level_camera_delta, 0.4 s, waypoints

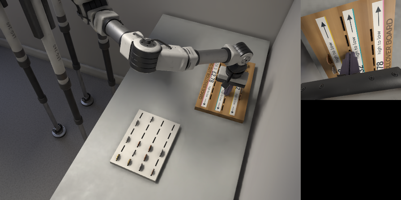R 324 940 725, 0 100 1, -94 0 35, 1. Base. Camera 978, 0 81 59, 100 0 0

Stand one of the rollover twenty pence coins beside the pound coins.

R500500500500501501515 B500500500
